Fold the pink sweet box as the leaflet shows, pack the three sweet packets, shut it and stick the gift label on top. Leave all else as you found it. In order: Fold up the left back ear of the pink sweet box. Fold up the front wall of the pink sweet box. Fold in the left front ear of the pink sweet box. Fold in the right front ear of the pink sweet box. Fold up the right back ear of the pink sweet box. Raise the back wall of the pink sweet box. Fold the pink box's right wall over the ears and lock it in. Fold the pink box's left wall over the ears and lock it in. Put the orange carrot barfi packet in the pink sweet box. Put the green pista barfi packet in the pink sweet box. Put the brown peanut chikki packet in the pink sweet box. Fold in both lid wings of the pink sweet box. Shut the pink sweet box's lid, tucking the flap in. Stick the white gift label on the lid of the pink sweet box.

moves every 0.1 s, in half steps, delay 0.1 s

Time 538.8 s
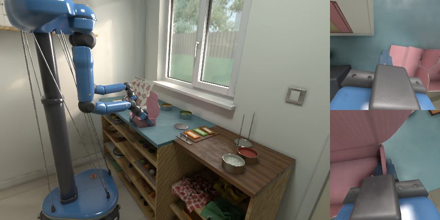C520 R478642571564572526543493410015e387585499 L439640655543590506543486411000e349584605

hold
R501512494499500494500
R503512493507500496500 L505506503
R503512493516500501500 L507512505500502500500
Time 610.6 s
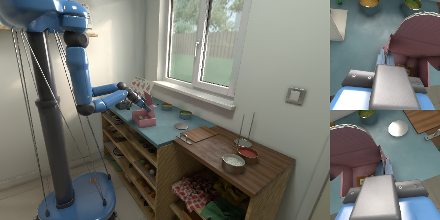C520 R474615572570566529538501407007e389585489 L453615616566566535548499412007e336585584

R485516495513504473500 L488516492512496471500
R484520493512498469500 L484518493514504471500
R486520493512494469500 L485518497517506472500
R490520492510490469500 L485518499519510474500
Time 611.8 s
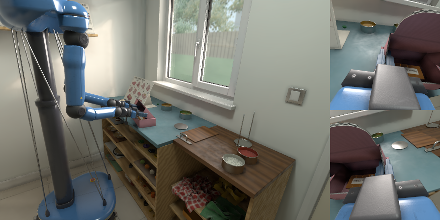C520 R468622569587522543545498411007e381584476 L447623613589522540541502409007e320582583

hold
hold
hold
hold
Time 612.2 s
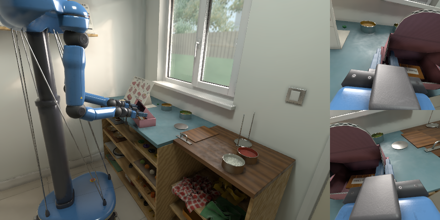C520 R468622569587522543545498411007e381584476 L447623613589522540541502409024e320582583

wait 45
L500500500500500500503
L487496495
L467490486500500502505
L453486479504506507500
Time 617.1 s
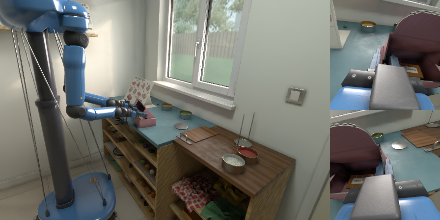C520 R468622569587522543545498411007e381584476 L445622612589522540541502409029e319582583

L450482473509512516500
L456476476514516520500
L467474480514516520500
L476472482515516522505
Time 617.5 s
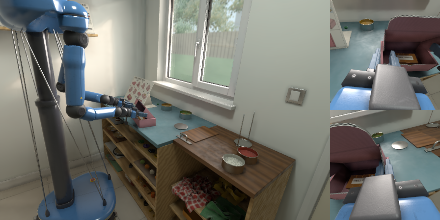C520 R468622569587522543545498411007e381584476 L435618607589530534531513406029e307578584

L484466483515518523500
L488462482517518523503
L496458478517520523500
L502454479517522523503
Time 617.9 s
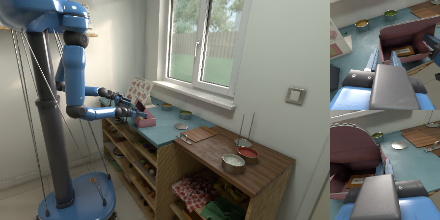C520 R468622569587522543545498411007e381584476 L431610603587542527515529405037e301575583

L511448482519522523500
L517448482519520523504
L523448481520520520500
L527450482520522520500
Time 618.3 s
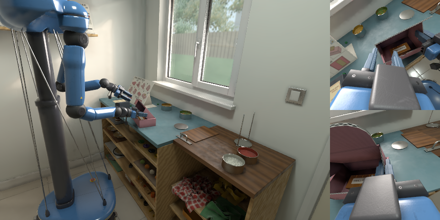C520 R468622569587522543545498411007e381584476 L433598598582554520494543410044e305577584

L532456485520522520500
L536460487522520520500
L538466484522520520500
L538472486520520520503
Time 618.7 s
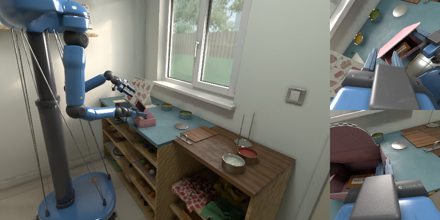C520 R468622569587522543545498411007e381584476 L441589595576563517472555421044e320582585

L540480486520520520500
L542488485521520522500
L542496485521520522500
L542502485519518523500
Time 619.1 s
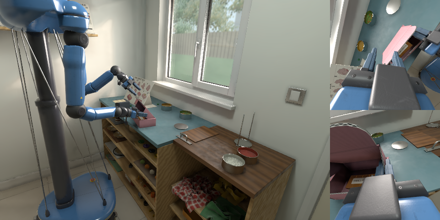C520 R468622569587522543545498411007e381584476 L450585592567572516451560437047e340585585

L540510486517518525500
L538518484518518527500
L534528485518516527500
L528532486515516525500
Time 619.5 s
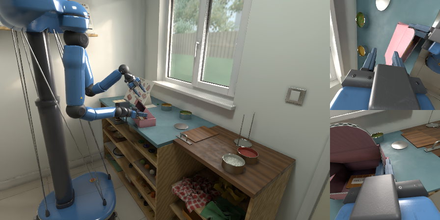C520 R468622569587522543545498411007e381584476 L458588588555582519432556453047e357584584

L509534486510512518500
L491534487506506511500
L479534488503502505500
L477532486
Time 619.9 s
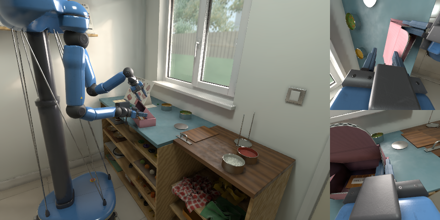C520 R468623569587523543545498411007e381584476 L459596585545586521422550463046e362583582

L480538490502500498500
R503496504500500500513 L489544494501500496500
R502494502 L498546500501500496500
L505542503503500493500
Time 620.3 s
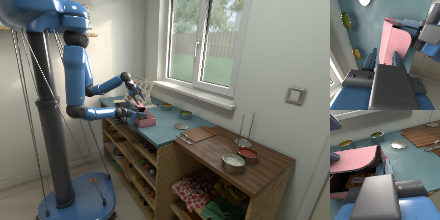C520 R468623569587523543545497411007e381584477 L456603583547585523423552463046e357584583

L504526501
L500512500
hold
R500502500
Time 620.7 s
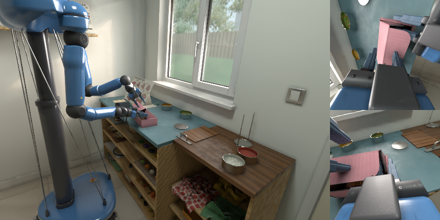C520 R469622569587523543545497411020e381584476 L457608584549584523424554464047e354584583

hold
hold
R486496493500500500504
R471492486
R459490480
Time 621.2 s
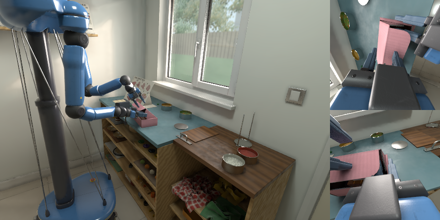C520 R466622568587523543545497411020e381584475 L457608584549584523424554464047e354584583

R456490474500498502500
R481496467497492513495
R510502467494486522489
R519504474496486519500
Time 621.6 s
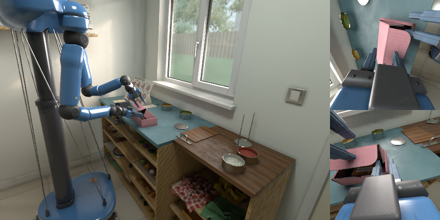C520 R460621561584529546549499413024e377582467 L457608584549584523424554464047e354584583

R519502482497488515500
R517502484497490513500
R518500486497490513497
R522502489497490513500
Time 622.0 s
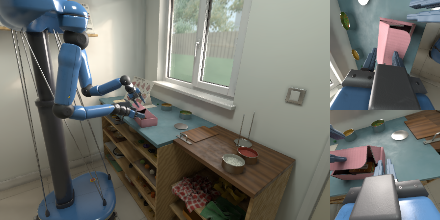C520 R464621557575540553556503417009e370581466 L457608584549584523424554464047e354584583

R525504493495488515500
R524506497495488515500
R527508505495486517500
R538512515495482524500
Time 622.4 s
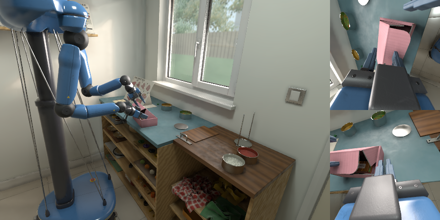C520 R470622556565550557563507422010e369582472 L457608583549584523424554464047e354584583

R546514523493478528503
R548514525493478528503 L503502504
R548514523493480528497
R547514521491480528500
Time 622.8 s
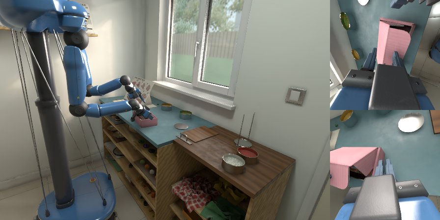C520 R480625560544563564572518433010e381585484 L457608584549584523424554464047e354584583

R547514521491480528487
R547514521491480528500
R544514526491480528500
R539516533493480528500
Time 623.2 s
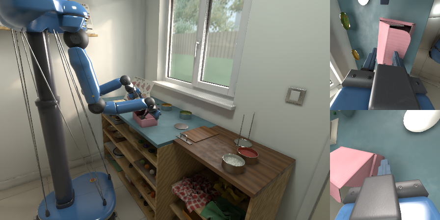C520 R490628565519574565576531443000e403583494 L457608584549584523424554464047e354584583

R529518543493480528500
R514522558493480526500
R503524567492482522500
R497522564494484520500
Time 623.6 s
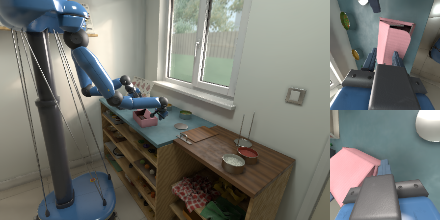C520 R495633576493578562577544453000e426574505 L457608584549584523424554464047e354584583

R493520556495488517500
R477520539496492511500
R460518522497496507500
R456512505
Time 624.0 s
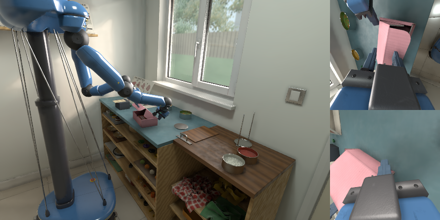C520 R492637587479579558575551458000e439562516 L457608584549584523424554464047e354584583

R466504495
R474504491
hold
hold
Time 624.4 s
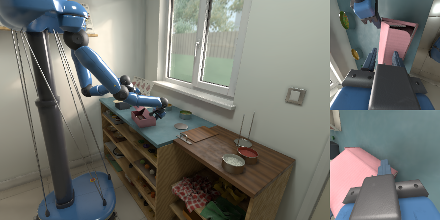C520 R486638587479579558575551458000e433568514 L456608584548584524424554464047e353584583

L500516500496496503496
L494530499493490507492
L494544499490492512500
L496552499491498514491
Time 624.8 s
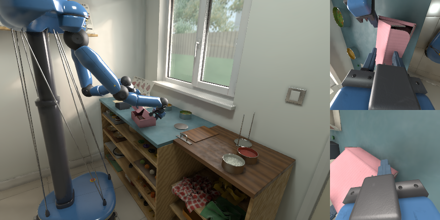C520 R486638587479579558575551458000e433568514 L455613583541588522422547459045e355584583

L498548500
L500542500
L502536502503498493500
L502530502504498491500
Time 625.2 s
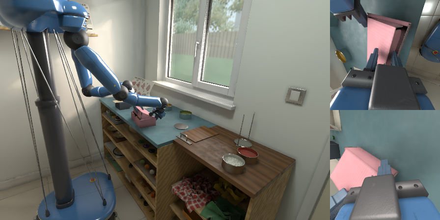C520 R486638587479579558575551458000e433568514 L454621583538590520420543458038e354584583

L500526500
L500524500
L500516500502500498500
hold
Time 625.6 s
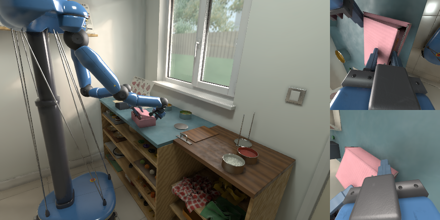C520 R486638587479579558575551458000e433568514 L453626583541588522422547458039e351584584

hold
L502504502
L500504502498500502505
L491504498492500510500
L481504496488500521513
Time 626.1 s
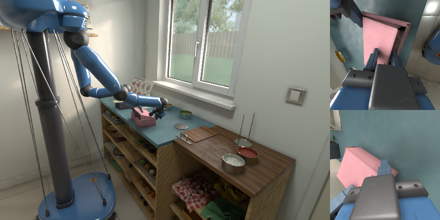C520 R486638587478579558575551458000e433568514 L452627582539590520421544458045e351584584

L481508496485500527500
R502498500 L484514493484498530506
R513490502500496500500 L486518493488498523500
R525478501500492500500 L489522494493500514500
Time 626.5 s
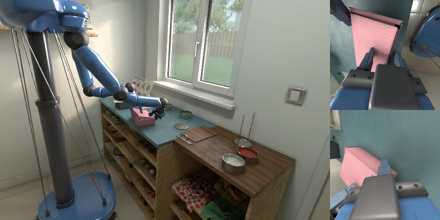C520 R486638587478579558575551459000e434567515 L449629581521597511414524454059e358584583

R529460484500494500500 L491526498
R527448464500496500500 L496526499
R523442454 L498520498
R519444453
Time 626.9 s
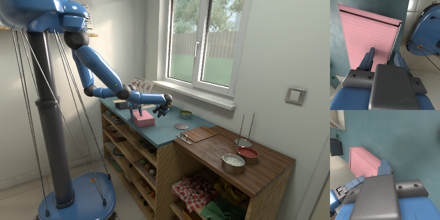C520 R493627581476579557577551462000e436566512 L448634581519598510414521454059e358583584

R517456462 L496496499
R513470475 L496480499
R506484489 L498462498
L495454497
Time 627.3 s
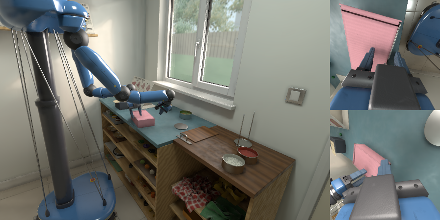C520 R495620574476579557577551462000e436567509 L447631580518598510414521454058e357584583

L495458497
L496466499
L498482500
hold
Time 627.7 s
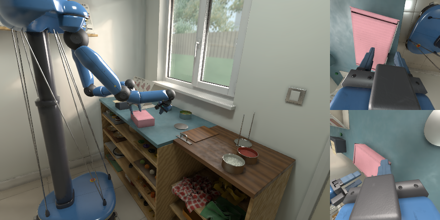C520 R495620574476579557577551462000e437567509 L446622580519598510414521454058e358583583

hold
hold
B500499501
B499495506
